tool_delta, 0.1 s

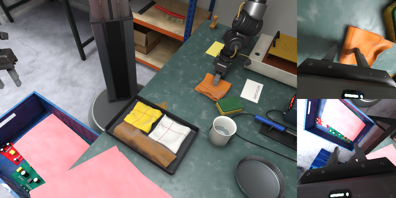R -474 531 477, 2 99 -10, 99 0 16, 45. L 330 725 678, -5 100 -8, -57 -9 -82, 54. Base. Camera 741, 0 79 61, 100 0 0

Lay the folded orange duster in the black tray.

R500500500500500500500 L500500501500500499497 B500500500
